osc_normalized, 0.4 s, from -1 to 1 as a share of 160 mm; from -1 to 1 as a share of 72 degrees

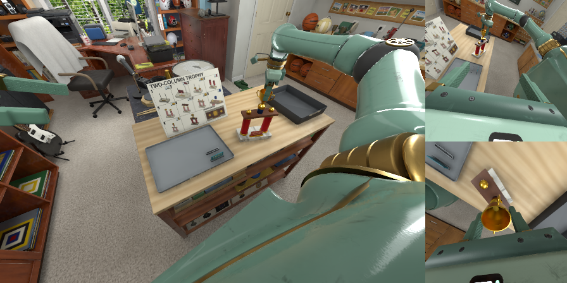R 449 -581 270, 1 1 -100, 67 -74 0, 55. L 429 57 487, -17 -91 -37, -98 12 15, 110. Camera 108 -45 619, 54 -38 -76, -58 -82 0

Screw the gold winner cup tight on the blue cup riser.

[0.002, 0.001, 0.002, 0.001, 0.000, 0.002, -0.89, 0.000, 0.000, 0.000, 0.000, 0.000, 0.000, -1.00]
